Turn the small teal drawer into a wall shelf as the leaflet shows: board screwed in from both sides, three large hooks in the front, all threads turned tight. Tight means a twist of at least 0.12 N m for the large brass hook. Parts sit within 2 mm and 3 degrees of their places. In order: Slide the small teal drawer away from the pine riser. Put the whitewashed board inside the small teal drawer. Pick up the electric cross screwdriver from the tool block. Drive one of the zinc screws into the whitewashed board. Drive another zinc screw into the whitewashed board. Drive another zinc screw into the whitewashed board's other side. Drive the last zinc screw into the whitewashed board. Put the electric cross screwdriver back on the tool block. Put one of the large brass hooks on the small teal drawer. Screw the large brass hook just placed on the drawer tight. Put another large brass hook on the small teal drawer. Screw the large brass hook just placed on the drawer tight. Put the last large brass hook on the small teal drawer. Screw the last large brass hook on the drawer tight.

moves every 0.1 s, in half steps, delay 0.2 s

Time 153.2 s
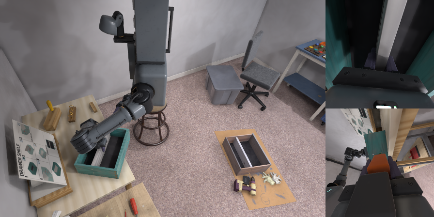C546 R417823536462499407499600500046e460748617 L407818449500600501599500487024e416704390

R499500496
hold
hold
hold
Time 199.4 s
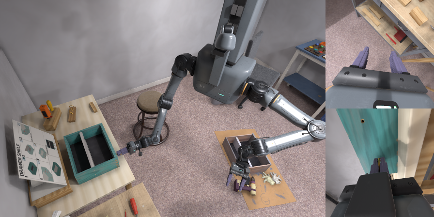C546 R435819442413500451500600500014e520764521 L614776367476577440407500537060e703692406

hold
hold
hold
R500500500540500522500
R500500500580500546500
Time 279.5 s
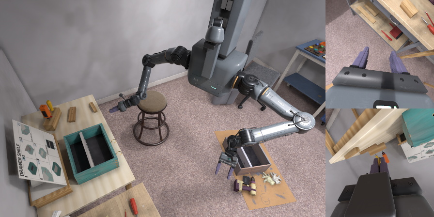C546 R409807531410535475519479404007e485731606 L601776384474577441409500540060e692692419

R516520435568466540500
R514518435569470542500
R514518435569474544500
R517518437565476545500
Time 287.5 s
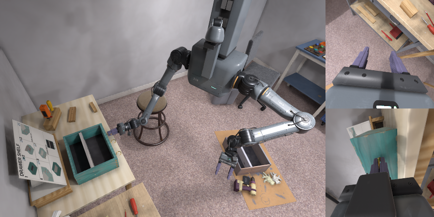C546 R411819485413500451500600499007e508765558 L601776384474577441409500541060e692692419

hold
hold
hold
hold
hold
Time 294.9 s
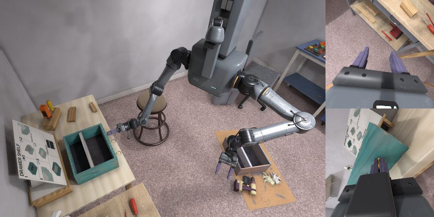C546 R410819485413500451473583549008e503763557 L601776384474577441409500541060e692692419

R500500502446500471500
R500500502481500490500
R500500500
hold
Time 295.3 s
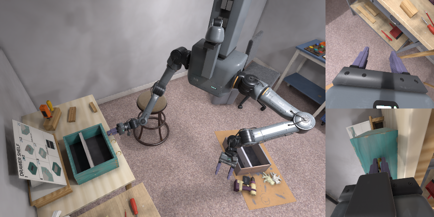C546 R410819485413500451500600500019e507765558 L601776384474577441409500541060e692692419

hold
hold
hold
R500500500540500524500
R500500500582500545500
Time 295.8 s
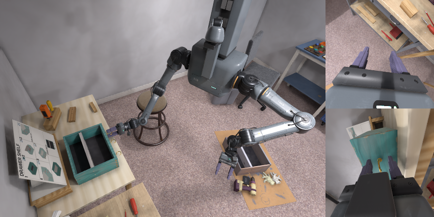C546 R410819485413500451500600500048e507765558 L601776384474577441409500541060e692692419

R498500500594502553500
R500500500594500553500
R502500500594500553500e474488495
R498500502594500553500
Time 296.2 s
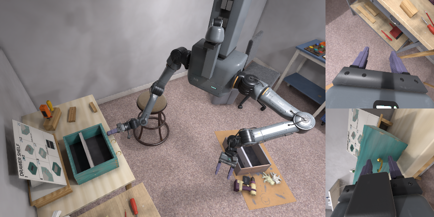C546 R411819485413500451466572561048e503763557 L601776384474577441409500541060e692692419

R498498500594500553500
R500500500594500553500
R500502500594500553500
R500500500594500553500
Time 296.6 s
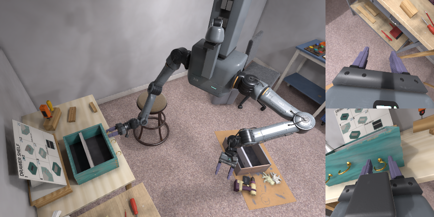C546 R411819485413500451451496587048e499761556 L601776384474577441409500541060e692692419

R500500500594502553500
R500500500594502553500
R502500498593500551500e483488489
R500500500593500551500
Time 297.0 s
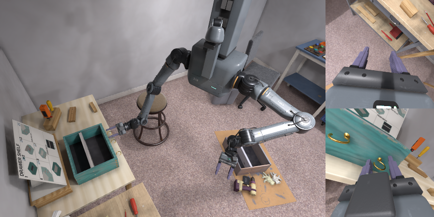C546 R410819485413500451466430562048e497760554 L601776384474577441409500541060e692692419

R496498501594500553500
R500500500594500553500
R500500500594500553500
R500500500594500553500
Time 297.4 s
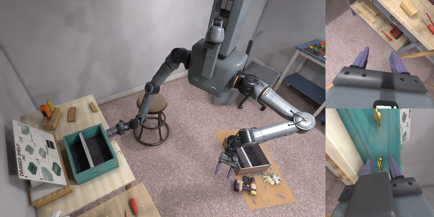C546 R410819485413500451502400496048e494757553 L601776384474577441409500541060e692692419

R500500500594500553500
R500500500594500553500e481488496
R500500500593500551500
R498500500594500553500
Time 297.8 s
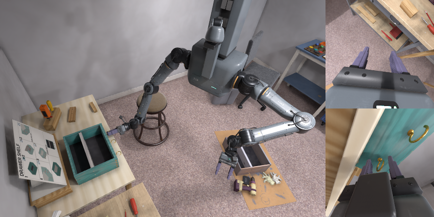C546 R410819485413500451538436433048e492756551 L601776384474577441409500541060e692692419

R502500498594500553500
R502500498594500553500
R498500500594500553500
R500500500594500553500
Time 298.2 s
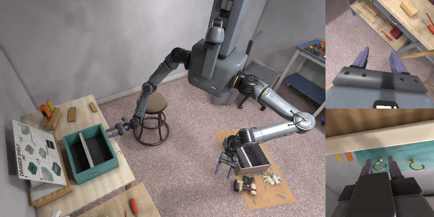C546 R410819485413500451547525415048e487753550 L601776384474577441409500541060e692692419

R502500500593500551500
R500500500593500551460e481480488
R498500500594500553460
R498500498587500550460
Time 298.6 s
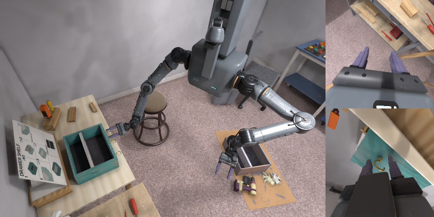C546 R411819485413500451527583451048e485751549 L601776384474577441409500541060e692692419

R500502500554500529500
R500500500518500508461
hold
hold
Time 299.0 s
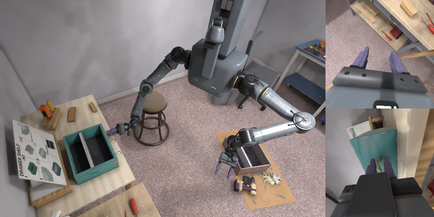C546 R410819485413500451500600500018e483748546 L601776384474577441409500541060e692692419

hold
hold
hold
R500500500458500479500
R500500500418500455500
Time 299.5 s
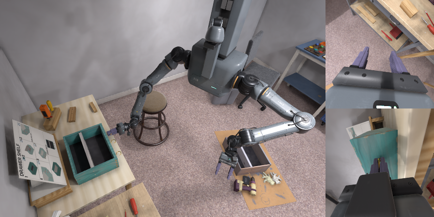C546 R410819485413500451500600500008e482748546 L601776384474577441409500541060e692692419

R500500500408500447500
R500500500406500447500
R500500500404502447500
R500500500406502447500
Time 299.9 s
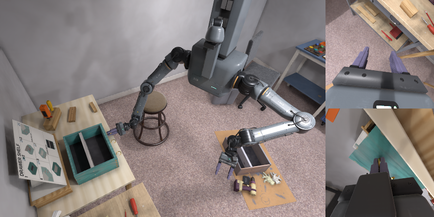C546 R410819485413500451531579446008e485750548 L601776384474577441409500541060e692692419

R502500500406500447500e508508507
R502500500406500447500
R502500500406500447500
R500500500404500447500
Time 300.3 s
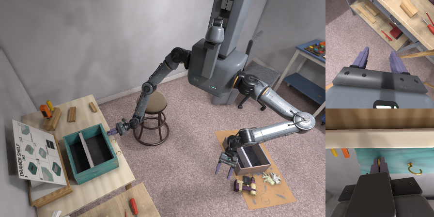C546 R410819485413500451549496413008e488754550 L601776384474577441409500541060e692692419

R500500500404500447500
R500500500406500447500
R500500500406502447500
R500500500406502447500
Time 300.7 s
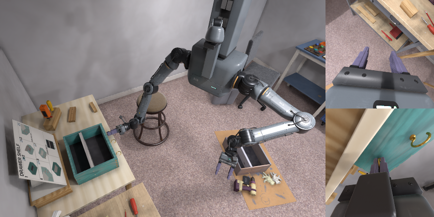C546 R410819485413500451535430438008e491756551 L601776384474577441409500541060e692692419

R502500500406500447500e507506505
R502500500406500447500
R500500500406500447500
R500500500406500447500
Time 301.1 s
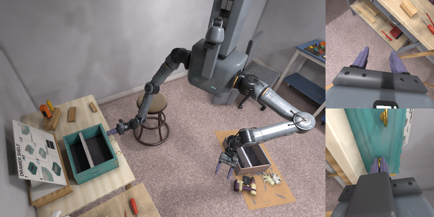C546 R410819485413500451498400504008e493757552 L601776384474577441409500541060e692692419

R502500502406500447500
R502500502406500447500
R502500500406500447500e509506504
R502500500406500447500
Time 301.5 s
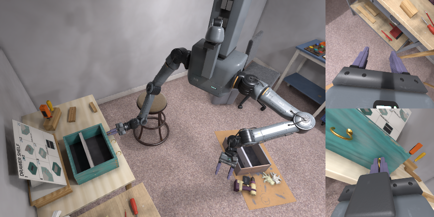C546 R410819485413500451459444572008e497760554 L601776384474577441409500541060e692692419

R502500500406500447500
R502500502406500447500
R502500502406500447500
R502500500406500447500
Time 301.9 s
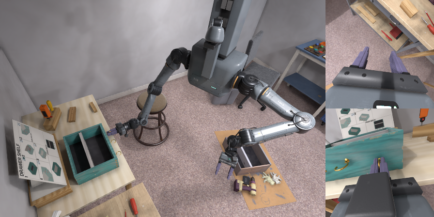C546 R410819485413500451452525584008e500761556 L601776384474577441409500541060e692692419

R502500500406500447500e517508504
R502500500406502447500
R502500500406500447500
R502500500412500452539
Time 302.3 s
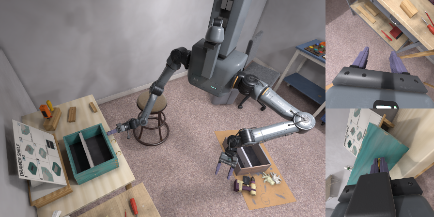C546 R410819485413500451477588541008e504763557 L601776384474577441409500541060e692692419

R502500502446500469500
R502500502483500489500
hold
hold
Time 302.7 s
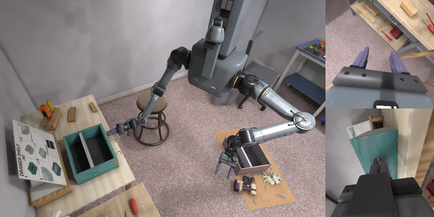C546 R410819485413500451500600500017e508765558 L601776384474577441409500541060e692692419

R500500498500500500500
hold
hold
hold
R500500500540500524500e483494498
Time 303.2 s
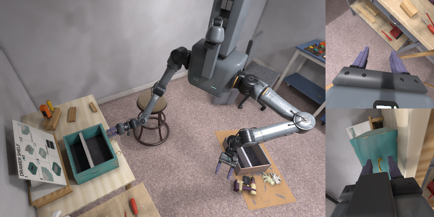C546 R410819485413500451500600500047e508765558 L601776384474577441409500541060e692692419

R500500500582500545500
R498500502594500553500
R500500500594500553500
R500500500594500553500
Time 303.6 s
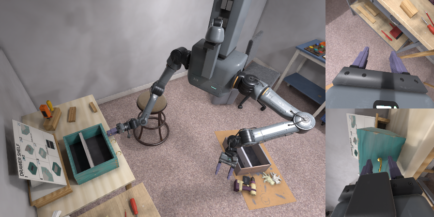C546 R410819485413500451478590539047e505764558 L601776384474577441409500541060e692692419

R498500500594500553500
R500502500594500553500
R500500500594500553500e479488488
R500500500594502553500
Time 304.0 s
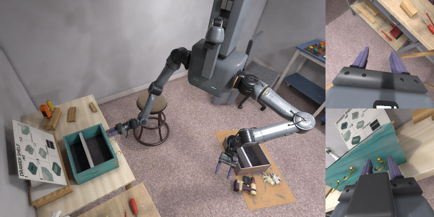C546 R410819485413500451452517586047e500762556 L601776384474577441409500541060e692692419

R498498500594502553500
R502500498593500551500
R498500500593500551500
R500500500594500553500
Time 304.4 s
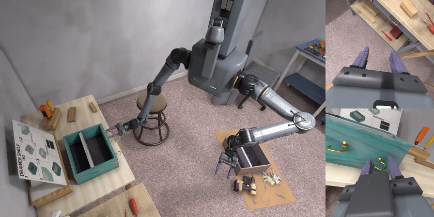C546 R410819485413500452459446574047e497760554 L601776384474577441409500541060e692692419

R502500500594500553500
R500500502594500553500
R498500500594500553500e484490491
R500500498594500553500
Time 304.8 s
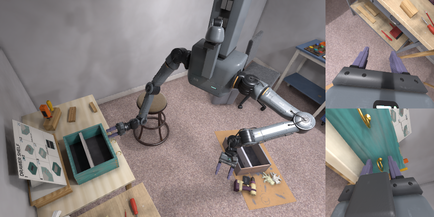C546 R410819485413500451492401515047e495758553 L601776384474577441409500541060e692692419

R500498498594500553500
R500500500593500551500
R500500500593500551500
R500500500594500553500
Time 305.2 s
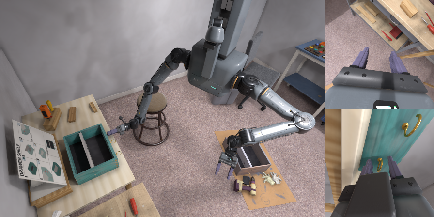C546 R410819485413500451530422446047e491756551 L601776384474577441409500541060e692692419

R500500500594500553500
R500502500594500553500
R500500500594500553500e485486489
R502500500594500553500
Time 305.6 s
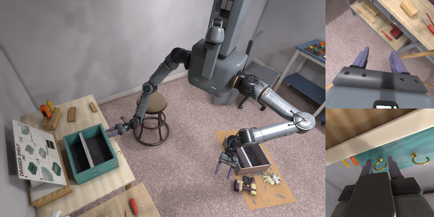C546 R410819485413500452548494413047e489754550 L601776384474577441409500541060e692692419

R498498500594500553500
R500502500593500551500
R500500500593500551460
R500500500594500553460
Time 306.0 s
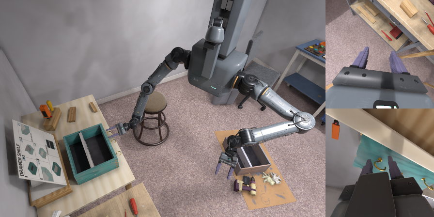C546 R410819485413500451535570437047e486752548 L601776384474577441409500541060e692692419

R500500500588500548460
R500500498554500529500
R498498500517500511460
R502502500502500502470
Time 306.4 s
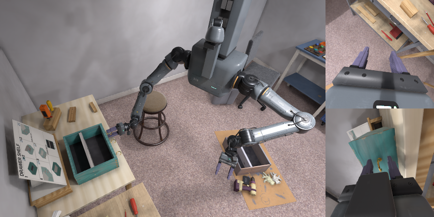C546 R410819485413500451502600497037e483749547 L601776384474577441409500541060e692692419

hold
hold
hold
hold
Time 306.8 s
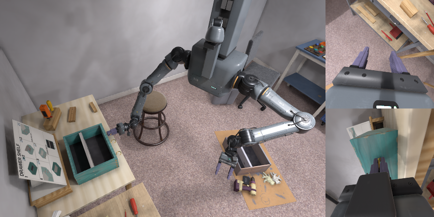C546 R410819485413500451500600500008e483749546 L601776384474577441409500541060e692692419

hold
R500500500460500476506
R500500500418500455500
R500500500407500449500e511512506
R500500500406500447500
R500500500406500447500
